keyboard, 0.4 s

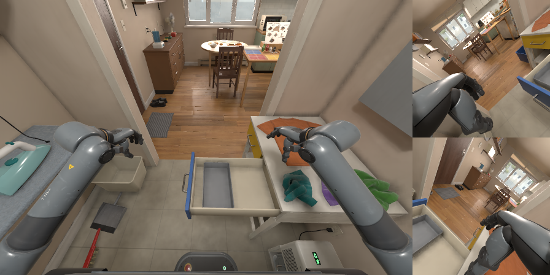R 296 435 370, -3 99 11, -16 -11 98, 96, tips 17 -13 122, 29 106 123, 6 107 125, -18 107 121. L -299 442 368, 2 100 9, -15 9 -98, 52, tips 17 -13 123, 27 -81 125, 6 -81 125, -16 -81 121. Base. Head 0 46. Camera 1477, 0 72 70, 100 0 0

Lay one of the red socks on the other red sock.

R> a1 L> a1 s1 B 0 0 3.8
